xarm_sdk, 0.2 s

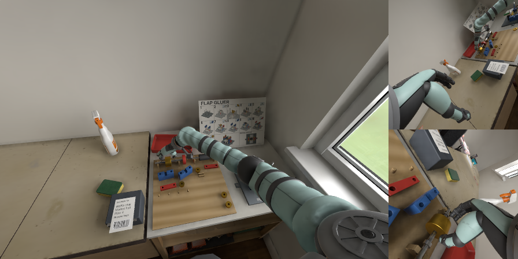R 602 -103 791, 25 -5 -97, 19 98 0, 44, tips 13 11 104, 18 68 105, 3 68 105. L 358 380 1119, 0 0 -100, -87 50 0, 64, tips 13 -1 104, 17 -78 106, 3 -77 105. Base. Head -22 36. Camera 128 -32 1399, 69 -30 -66, -37 -93 4
right.set_servo_cartesian([602.4, -102.8, 790.9, -179.9, 14.9, 169.1])
right.set_gripper_position(465)
right.move_thumb(12.8, 10.8, 104.2)
right.move_index(17.5, 67.5, 105.3)
right.move_middle(3.3, 67.6, 105.1)
left.set_servo_cartesian([358.0, 379.9, 1119.1, -180.0, 0.2, -119.8])
left.set_gripper_position(674)
left.move_thumb(12.8, -1.3, 104.5)
left.move_index(17.4, -78.1, 105.6)
left.move_middle(3.0, -77.4, 104.9)
base.move(0.0, 0.0, 0.0)
head.move(-22.0, 35.9)

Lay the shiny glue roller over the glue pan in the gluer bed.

right.set_servo_cartesian([602.0, -102.1, 790.4, -179.8, 15.0, 169.0])
right.set_gripper_position(467)
right.move_thumb(12.8, 10.6, 104.2)
right.move_index(17.5, 67.7, 105.3)
right.move_middle(3.3, 68.1, 105.1)
left.set_servo_cartesian([358.1, 380.2, 1119.0, -180.0, 0.2, -119.8])
left.move_thumb(12.9, -1.2, 104.5)
left.move_middle(3.0, -77.4, 104.8)
head.move(-21.8, 36.0)
